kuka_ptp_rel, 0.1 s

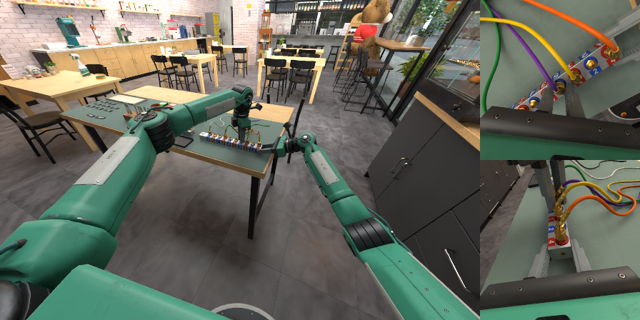R joints 57 4 -36 57 -91 65 -60, 767 90 20, 12 92 -38, 99 -13 0, 35. L joints 92 19 -88 51 -90 93 -24, 785 191 50, 0 0 -100, -83 -56 0, 18. Torso joints 473. Camera 139 23 471, 74 20 -64, 26 -97 0

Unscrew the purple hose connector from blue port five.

R: GRIP(24.4)
